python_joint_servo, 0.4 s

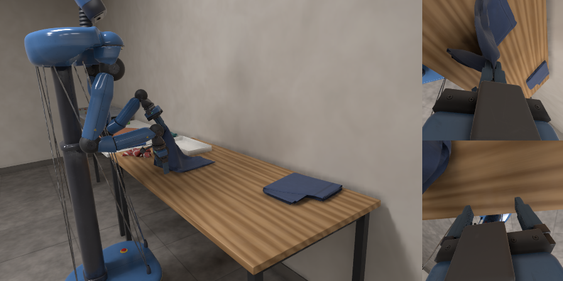R joints 5 -29 128 11 -92 -4, 288 -188 101, 14 19 -97, 2 -98 -19, 88. L joints -38 -4 140 -11 -108 82, 392 26 286, 47 -14 -87, 65 -61 45, 7. Torso joints 776. Base. Camera -246 -1666 628, 48 84 -24, 86 -51 -5
right.servo_j([0.083, -0.500, 2.230, 0.200, -1.607, -0.066])
right.gripper.move(0.088)
left.servo_j([-0.655, -0.062, 2.443, -0.188, -1.888, 1.428])
left.gripper.move(0.007)
torso.move(0.776)
base.move(0.000, 0.000, 0.000)

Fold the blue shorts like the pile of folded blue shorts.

right.servo_j([0.144, -0.496, 2.224, 0.216, -1.619, -0.124])
left.servo_j([-0.669, -0.044, 2.425, -0.204, -1.899, 1.704])
left.gripper.move(0.004)
